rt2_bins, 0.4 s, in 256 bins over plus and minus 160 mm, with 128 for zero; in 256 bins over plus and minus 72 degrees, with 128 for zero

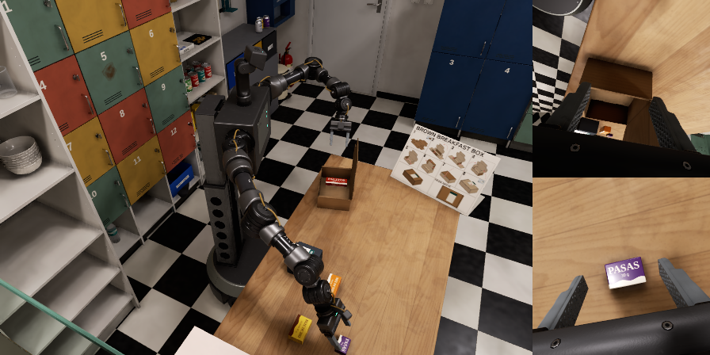R 560 -784 79, 47 -14 -87, -29 -96 0, 85. L 486 248 145, 0 -58 -81, 100 1 0, 70. Base. Camera 474 -1444 1305, -18 75 -64, 98 20 -3

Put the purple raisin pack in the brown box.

0 128 128 89 128 128 126 65 128 128 128 128 128 128 92 128 128 128
